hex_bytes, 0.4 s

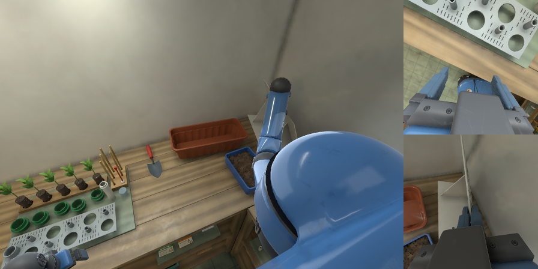R 387 488 776, 35 68 65, 86 -50 7, 7. L -443 715 121, -16 97 20, 78 0 62, 94. Base. Camera 848, 0 68 73, 100 0 0

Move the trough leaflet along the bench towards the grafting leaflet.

80B8E58FE8FC8E06CCFFF800800800800800800000800800800
